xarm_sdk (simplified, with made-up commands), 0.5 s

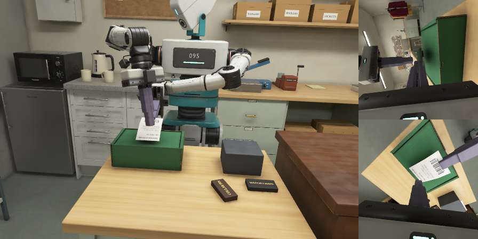R 647 -120 153, 17 17 -97, -72 69 0, 0. L 553 -129 134, 98 2 -21, -21 0 -98, 0. Base. Camera 1373 21 417, -94 -6 -32, -8 100 3
right.set_servo_cartesian([646.6, -119.6, 152.8, 180.0, 13.9, -133.9])
right.set_gripper_position(0)
left.set_servo_cartesian([553.2, -129.3, 134.1, -102.0, 0.0, -88.8])
left.set_gripper_position(0)
base.move(0.0, 0.0, 0.0)

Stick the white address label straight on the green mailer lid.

right.set_servo_cartesian([646.2, -122.9, 104.6, 179.9, 13.9, -133.9])
left.set_servo_cartesian([547.4, -130.0, 98.4, -102.0, 0.1, -88.9])
